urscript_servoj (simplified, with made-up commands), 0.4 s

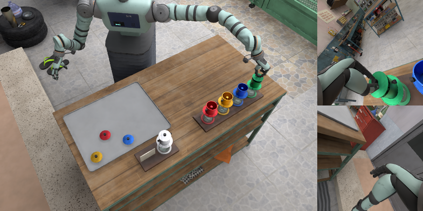R joints 14 22 21 137 64 -132 66, 425 -366 794, 0 0 -100, 94 -33 0, 81, tips 13 -10 103, 18 89 104, 3 90 105. L joints 53 104 -53 49 106 -67 58, 429 805 936, 0 0 -100, -36 -93 0, 4, tips 13 -26 104, 13 -48 106, 5 -38 52. Torso joints 148. Base. Camera 1401 357 1961, -57 -6 -82, -12 99 0
right: servoj([0.2483, 0.3803, 0.3701, 2.3825, 1.1157, -2.2988, 1.1466])
right: rq_move(0)
right: set_thumb([0.013, -0.010, 0.103])
right: set_index([0.018, 0.089, 0.104])
right: set_middle([0.003, 0.090, 0.105])
left: servoj([0.9258, 1.8082, -0.9248, 0.8621, 1.8569, -1.1629, 1.0104])
left: rq_move(243)
left: set_thumb([0.013, -0.026, 0.104])
left: set_index([0.013, -0.048, 0.106])
left: set_middle([0.005, -0.038, 0.052])
set_torso([0.148])
set_base([0.000, 0.000, 0.0000])

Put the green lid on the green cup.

left: servoj([0.9002, 1.8020, -0.9336, 0.8677, 1.8576, -1.1267, 1.0110])
left: rq_move(254)
left: set_thumb([0.014, -0.037, 0.101])
left: set_index([0.015, -0.038, 0.102])
left: set_middle([0.005, -0.037, 0.053])
set_base([0.000, 0.000, 0.0001])
